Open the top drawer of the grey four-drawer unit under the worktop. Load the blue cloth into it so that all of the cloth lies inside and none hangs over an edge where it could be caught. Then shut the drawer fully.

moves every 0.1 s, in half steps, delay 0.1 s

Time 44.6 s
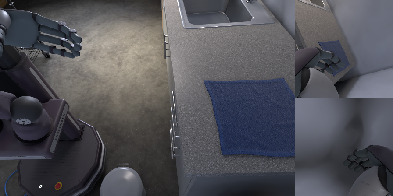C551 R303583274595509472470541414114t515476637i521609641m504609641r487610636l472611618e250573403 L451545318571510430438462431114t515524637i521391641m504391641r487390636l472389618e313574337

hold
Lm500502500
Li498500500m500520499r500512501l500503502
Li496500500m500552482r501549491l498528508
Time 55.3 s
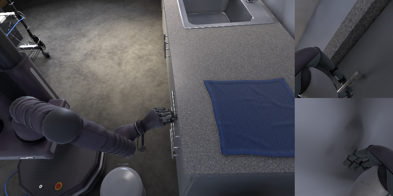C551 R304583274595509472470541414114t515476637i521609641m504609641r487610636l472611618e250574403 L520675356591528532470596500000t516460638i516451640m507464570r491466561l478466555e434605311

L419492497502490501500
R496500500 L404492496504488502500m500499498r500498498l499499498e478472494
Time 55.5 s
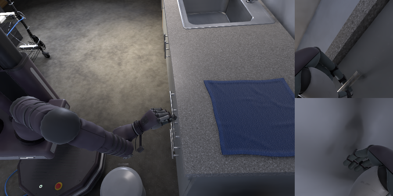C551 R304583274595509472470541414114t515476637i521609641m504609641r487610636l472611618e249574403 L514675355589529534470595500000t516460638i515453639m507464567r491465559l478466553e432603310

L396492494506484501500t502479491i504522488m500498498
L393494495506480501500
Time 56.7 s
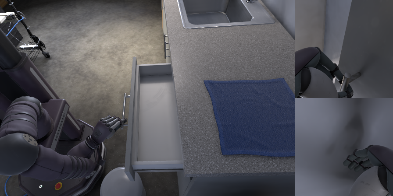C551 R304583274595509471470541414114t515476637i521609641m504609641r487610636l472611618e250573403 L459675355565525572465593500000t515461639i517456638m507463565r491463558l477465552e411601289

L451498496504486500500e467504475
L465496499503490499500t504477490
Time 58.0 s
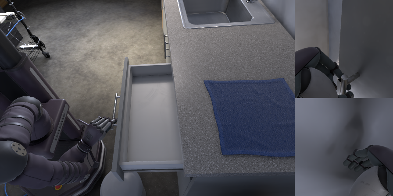C551 R303583274595509472470541414114t515476637i521609641m504609641r487610636l472611618e250573403 L451674354560523577464593500008t514476640i516441640m507465577r491467567l477467559e406602286

Lm500500502l500501502
Lr500500501
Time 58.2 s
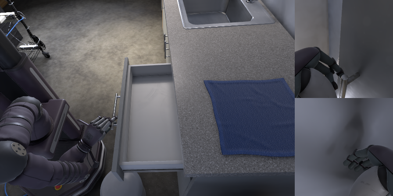C551 R303583274595509472470541414114t515476637i521609641m504609641r487610636l472611618e250573403 L451674354560523577464593500034t515493640i515425641m506465578r491468569l478468561e406602286

Ll500500501
hold
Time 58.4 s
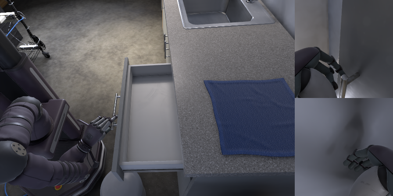C551 R303583274595509472470541414114t515476637i521609641m504609641r487610636l472611618e250573403 L451674354560523577464593500038t515496640i515421641m506465580r491468570l478468563e406602286

L498498499
L493496492
L484490483
L472482466e453476491
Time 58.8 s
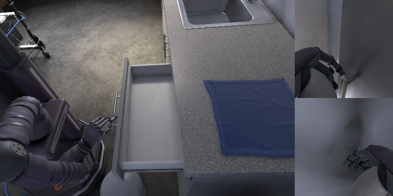C551 R303583274595509472470541414114t515476637i521609641m504609641r487610636l472611618e250573403 L451674353560523577464593500038t515496640i515421641m506465580r491468570l478468563e405601286

L463474453e439460493
L465464452493496505500e445432522
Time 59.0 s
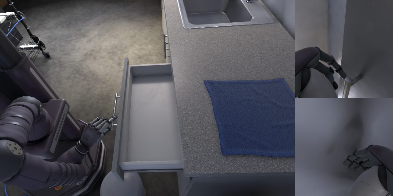C551 R304583274595509472470541414114t515476637i521609641m504609641r487610636l472611618e250574403 L448673350560523577464593500038t515496640i515421641m506465580r491468570l478468563e400598285

L473458460486492511500e468404562
L488450474478490514500
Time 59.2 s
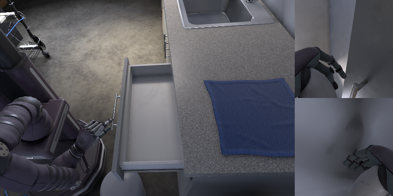C551 R303583274595509472470541414114t515476637i521609641m504609641r487610636l472611618e250573403 L445669346558526577462593497038t515496640i515421641m506465580r491468570l478468563e396589289

L497448483474490516500
L507444490472490516500
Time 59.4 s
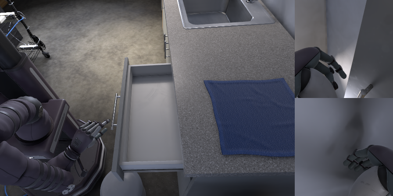C551 R303583274595509472471541414114t515476637i521609641m504609641r487610636l472611618e250573403 L444666343554534577458590490038t515496640i515421641m506465580r491468570l478468563e396579300

L512444493471492515500
L520444494470492512500
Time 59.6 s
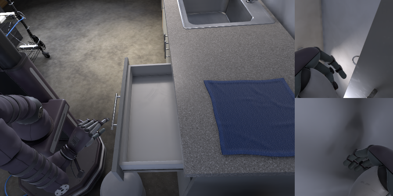C551 R303583274595509472471541414114t515476637i521609641m504609641r487610636l472611618e250573403 L444661342550544575454587480038t515496640i515421641m506465580r491468570l478468563e397570315

L527444495468494511500
L533444496464496509500
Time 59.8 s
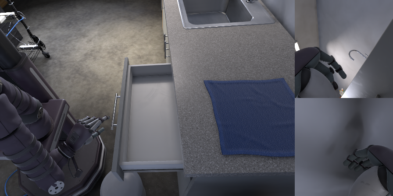C551 R303583274595509472471541414114t515476637i521609641m504609641r487610636l472611618e249573403 L446657341546553571451582471038t515496640i515421641m506465580r491468570l478468563e399565330

L539442497463496509500
L548442501461496508500
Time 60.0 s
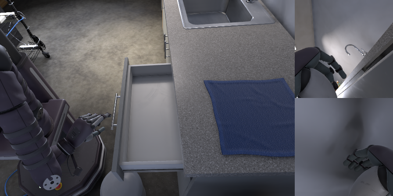C551 R303583274596509472471541414114t515476637i521609641m504609641r487610636l472611618e249573403 L449652341543562566449577461038t515496640i515421641m506465580r491468570l478468563e401563347

L557444501457496506500e510512658
L566446505456498503500e495514635
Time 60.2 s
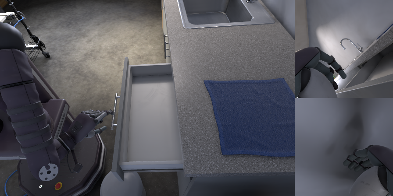C551 R303583274596509472471541414114t515476637i521609641m504609641r487610636l472611618e249573403 L453648340540571558447570451038t515496640i515421641m506465580r491468570l478468563e403564362

L575448505455500501500e479512608
L587452509456500499500e477512589
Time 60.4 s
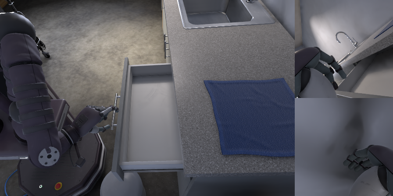C551 R303583274595509472471541414114t515476637i521609641m504609641r487610636l472611618e250573403 L459644340539579548447561442038t515496640i515421641m506465580r491468570l478468563e402565372

L598458508456502499500
L610464511455502496500
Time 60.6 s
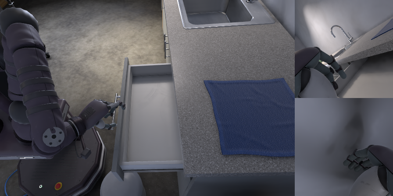C551 R303583274595509472471541414114t515476637i521609641m504609641r487610636l472611618e250574403 L467640340539585537447553434038t515496640i515421641m506465580r491468570l478468563e400566379

L619470511455504496500
L624476511458502495500e510518534
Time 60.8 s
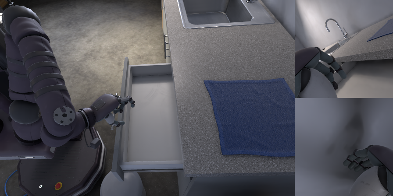C551 R303583274595509472471541414114t515476637i521609641m504609641r487610636l472611618e250574403 L477637341539589524447544427038t515496640i515421641m506465580r491468570l478468563e399567383

L626482510461502494500
L627488508462502491500
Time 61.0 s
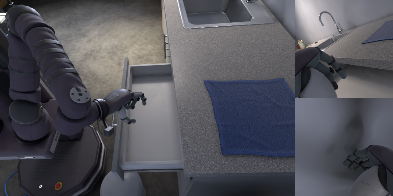C551 R303583274595509472470541414114t515476637i521609641m504609641r487610636l472611618e250574403 L488635341540591513447534423038t515496640i515421641m506465580r491468570l478468563e401569385

L629490509465500490500
L627492508467500491500e537512483
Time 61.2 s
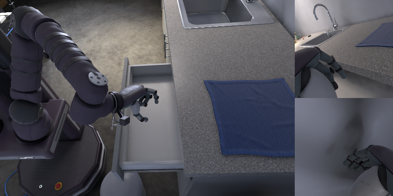C551 R303583274595509472470541414114t515476637i521609641m504609641r487610636l472611618e250574403 L500634341542591502447526419038t515496640i515421641m506465580r491468570l478468563e403570384

L628492506469500490500e548518483
L626496505472498489500e562532492
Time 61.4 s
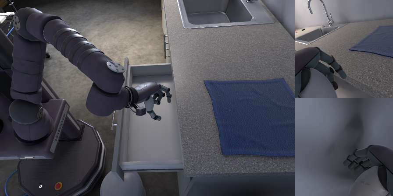C551 R303583274595509472470541414114t515476637i521609641m504609641r487610636l472611618e250574403 L512633342544589493448520417038t515496640i515421641m506465580r491468570l478468563e407571383

L627498504473498487500e571542492
L626498501475496488500e576554495
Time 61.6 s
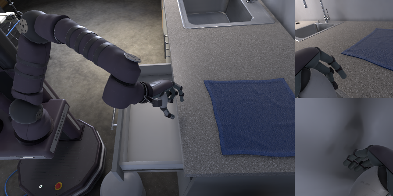C551 R303583274595509472470541414114t515476637i521609641m504609641r487610636l472611618e250573403 L523633342547587486449514415038t515496640i515421641m506465580r491468570l478468563e413575382

L626498501476494486500
L623498499477492487500
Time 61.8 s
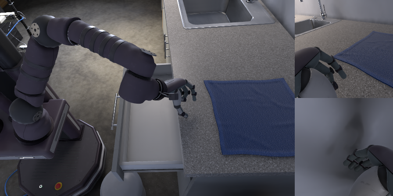C551 R304583274595509472470541414114t515476637i521609641m504609641r487610636l472611618e250574403 L535633343550584480451509413038t515496640i515421641m506465580r491468570l478468563e420580382

L618502499478492485500
L602502496482492487500
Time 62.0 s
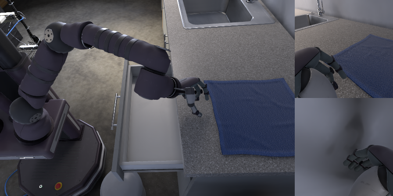C551 R304583274595509472470541414114t515476637i521609641m504609641r487610636l472611618e250574403 L546632343554581475453504412038t515496640i515421641m506465580r491468570l478468563e428587381

L584502496488494488500
L558498495493494492500
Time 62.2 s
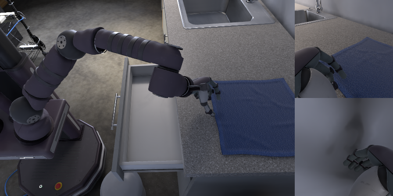C551 R304583274595509472470541414114t515476637i521609641m504609641r487610636l472611618e250574403 L556633343557577472455501411038t515496640i515421641m506465580r491468570l478468563e433593379

L538498496495496493500
L520496496
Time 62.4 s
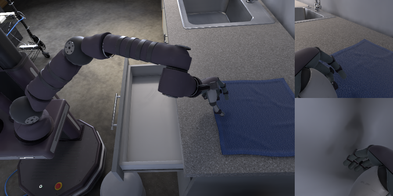C551 R304583274595509472470541414114t515476637i521609641m504609641r487610636l472611618e250574403 L561633343559576472457500410038t515496640i515421641m506465580r491468570l478468563e436596377

hold
hold
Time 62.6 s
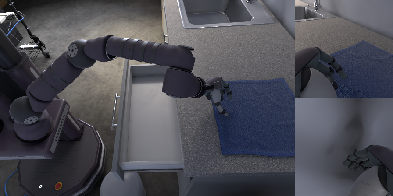C551 R304583274595509472470541414114t515476637i521609641m504609641r487610636l472611618e250574403 L563633342560575471457500410038t515496640i515421641m506465580r491468570l478468563e437596377

hold
hold
hold
